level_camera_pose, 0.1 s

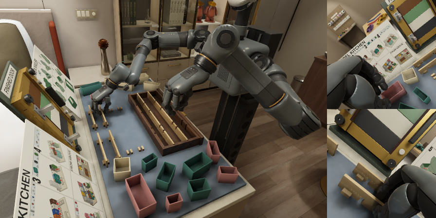R -264 580 798, -3 100 -2, -87 -4 -48, 8, tips 17 34 123, 25 58 124, 6 59 124, -13 40 67. L 62 322 482, 0 100 0, 89 0 45, 15, tips 17 -31 123, 25 -63 124, 6 -63 125, -13 -41 66. Base. Camera 632, 4 56 83, 100 -7 0
R434645449497600498413496452008t500500500i500500500m500500500r500500500 L515580371500600500589500545015t500500500i500500500m500500500r500500500 B500500500

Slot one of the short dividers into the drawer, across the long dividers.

R434646450497600498413496452001t500503500i500496500m500495500 L516580371500600500589500545016
